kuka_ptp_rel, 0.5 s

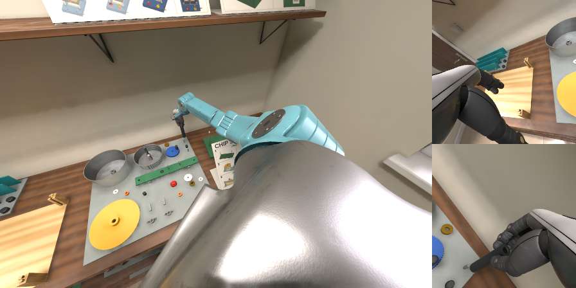R joints 37 41 -12 53 33 -53 10, 550 -557 167, 0 -1 -100, 91 -41 0, 10, tips 16 34 124, 25 59 126, 6 59 125. L joints 50 30 -43 119 31 -104 52, 467 152 345, 0 0 -100, -100 0 0, 96, tips 15 12 123, 21 -106 124, 4 -106 125. Torso joints 508. Base. Head -62 47. Camera 58 -70 714, 32 -60 -73, -88 -47 0

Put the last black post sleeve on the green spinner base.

R: PTP_REL {A1 -9.89, A2 11.33, A3 6.14, A4 12.16, A5 23.23, A6 -6.42, A7 -22.98}
R: GRIP(0.0)
